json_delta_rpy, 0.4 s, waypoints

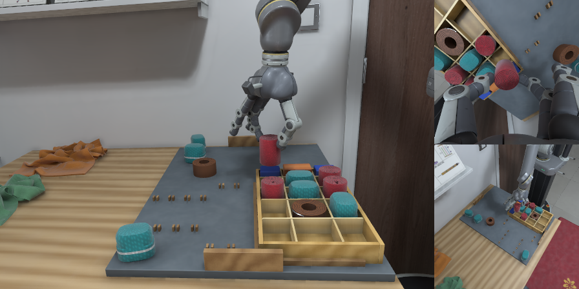R 566 142 176, 7 -6 -100, 80 -59 9, 47, tips 0 -36 176, 30 99 175, 0 34 178, -30 100 175. Camera 504 932 423, 23 -92 -31, -97 -22 -6

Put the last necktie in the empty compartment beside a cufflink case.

{"arm": {"position": {"x": -2.7, "y": 15.4, "z": -0.2}, "rotation": {"roll": 0.2, "pitch": 0.0, "yaw": -0.5}, "grip": 0.21, "thumb": {"thumb_x": 0.0, "thumb_y": 13.5, "thumb_z": -3.0}, "index": {"index_x": 0.0, "index_y": -0.2, "index_z": 0.1}, "middle": {"middle_x": 0.0, "middle_y": -20.0, "middle_z": -5.4}, "ring": {"ring_x": 0.0, "ring_y": -0.3, "ring_z": 0.1}}}
